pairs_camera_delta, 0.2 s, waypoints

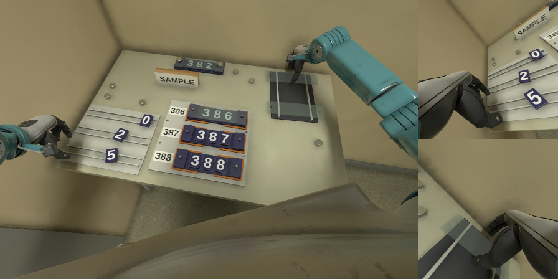R 314 -252 723, 0 47 89, 12 -88 46, 61, tips 15 8 125, 21 84 125, 4 85 125. L -381 13 513, 0 47 88, 26 85 -46, 32, tips 15 -14 124, 15 -79 125, 7 -43 74. Base. Camera 556, 0 -47 -88

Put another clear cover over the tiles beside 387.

R: position x=+1 y=+5 z=+9 rotation rx=+0.0 ry=-0.3 rz=-0.5 grip=+1 thumb thumb_x=+0 thumb_y=+0 thumb_z=+0 index index_x=+0 index_y=-1 index_z=+0 middle middle_x=+0 middle_y=+0 middle_z=+0 | L: position x=+0 y=+0 z=+0 grip=+1 thumb thumb_x=+0 thumb_y=+0 thumb_z=+0 index index_x=+0 index_y=+0 index_z=+0 middle middle_x=+0 middle_y=+0 middle_z=+0 | base forward=+0 left=+0 turn_left=+0.0
